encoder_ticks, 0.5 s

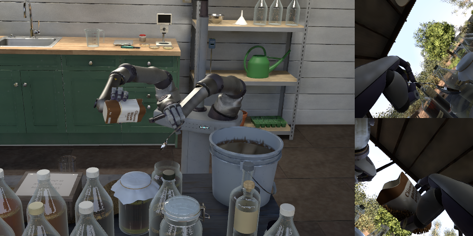R joints 2 65 51 136 59 -167, 823 -75 321, 92 38 -10, 4 17 98, 78, tips 18 1 137, 27 97 139, 5 93 138, -16 96 134. L joints -12 70 51 -134 60 104, 856 174 280, 63 60 -49, -59 -5 -81, 0, tips 18 -41 112, 24 -58 113, 6 -36 101, -11 -28 77. Camera 2185 616 856, -89 -30 -35, -33 94 3
2075,2782,2623,3600,2714,152,78,18,1,137,27,97,139,5,93,138,-16,96,134,1909,2845,2630,518,2732,3231,0,18,-41,112,24,-58,113,6,-36,101,-11,-28,77

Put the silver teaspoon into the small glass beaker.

2075,2766,2662,3609,2730,135,62,18,18,137,27,94,139,5,85,137,-16,95,134,1834,2728,2838,698,2848,3412,0,18,-41,111,24,-57,113,5,-37,103,-11,-28,78
